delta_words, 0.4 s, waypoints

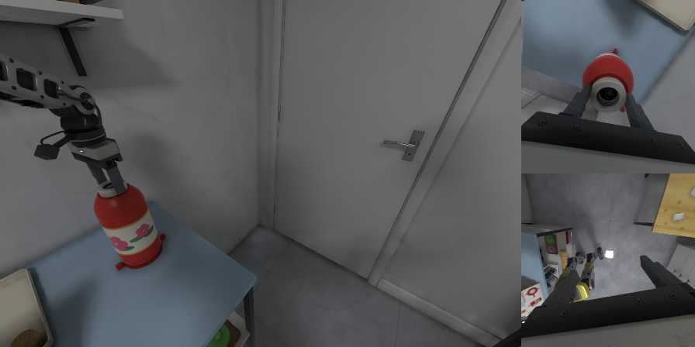R 466 34 92, 0 100 0, 96 0 -28, 110. L -390 290 425, 0 100 0, -91 0 42, 61. Base. Head 16 31. Camera 564, 0 52 86, 100 0 0

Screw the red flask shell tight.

L down 3 cw 6 close 10 B500500500
